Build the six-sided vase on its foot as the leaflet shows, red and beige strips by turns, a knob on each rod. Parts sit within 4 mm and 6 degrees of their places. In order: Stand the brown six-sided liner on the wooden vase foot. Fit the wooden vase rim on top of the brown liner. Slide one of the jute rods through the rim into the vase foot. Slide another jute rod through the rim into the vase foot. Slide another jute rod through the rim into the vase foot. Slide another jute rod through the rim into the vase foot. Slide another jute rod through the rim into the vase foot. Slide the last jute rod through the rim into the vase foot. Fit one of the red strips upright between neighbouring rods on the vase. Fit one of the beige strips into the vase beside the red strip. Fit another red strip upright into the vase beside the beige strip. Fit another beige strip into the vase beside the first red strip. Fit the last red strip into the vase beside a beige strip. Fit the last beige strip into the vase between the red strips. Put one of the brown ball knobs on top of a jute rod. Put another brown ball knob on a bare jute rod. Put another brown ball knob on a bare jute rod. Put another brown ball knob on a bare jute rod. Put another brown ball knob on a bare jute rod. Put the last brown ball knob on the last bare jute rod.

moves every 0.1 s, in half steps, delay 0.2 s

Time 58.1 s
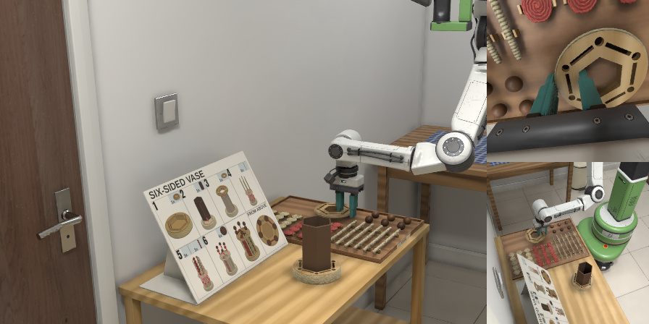C516 R569684740500600500417500556033e637623691

R481428443500492500500
R474438422500488500500
R470444411500486500500
R469448409500486500500
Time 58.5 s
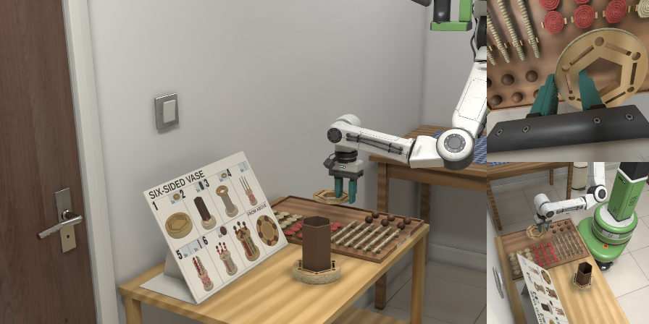C516 R566670731500600500415500553033e635618684

R469450409500486500500
R469450409500486500500
R469448409500486500500
R471450407500486500500
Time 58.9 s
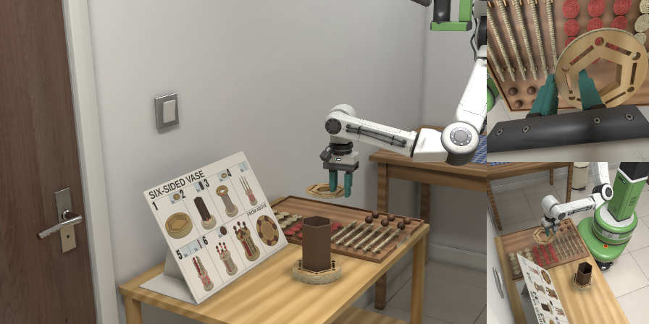C516 R561660714500600500410500544033e634613677

R472456404500486500500
R475462401500486500500
R479468400498486501500
R482476396498484501500
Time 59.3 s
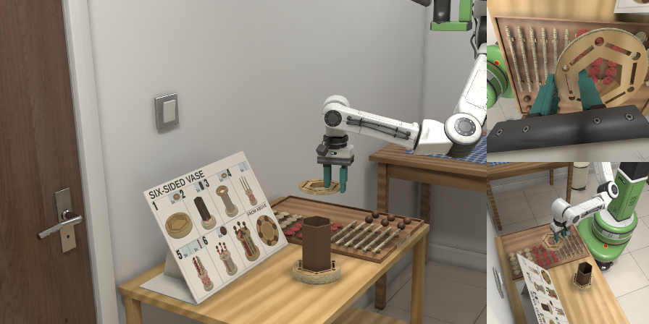C516 R553649691500600500406500533033e632603669

R483484394500484500500e499464471
R487492393500486500500e499464473
R491496391499486503500e499468477
R492500395499486503500e496470482
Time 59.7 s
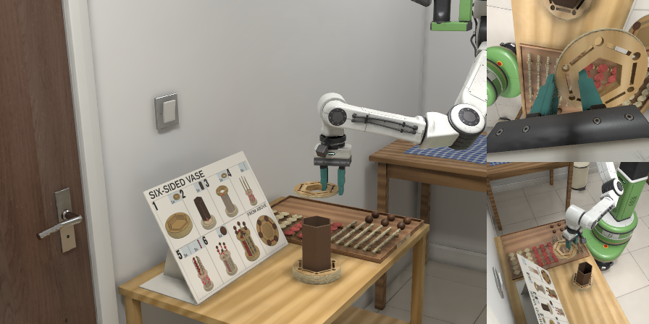C516 R550645672501600500403501524033e631597664

R493506403498488501500
R494512420500490500500
R495516449
R498520475498496501500
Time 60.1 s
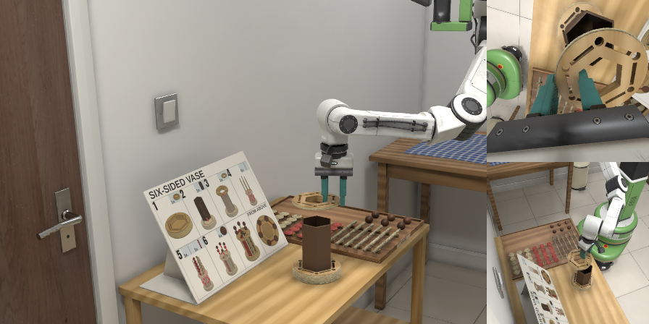C516 R548645647500600500401500513033e629589660

R499514492
R501506496
R499500498
hold
